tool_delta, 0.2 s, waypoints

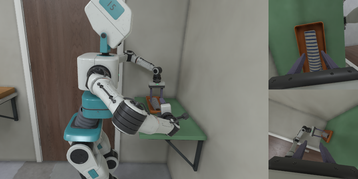R 186 361 897, 1 0 100, 20 98 0, 56. L 213 490 1303, 5 100 0, -100 5 -3, 71. Base. Camera 548, 2 29 96, 100 -6 0

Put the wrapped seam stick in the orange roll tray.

R500500500 L501498521504500500491 B500500500
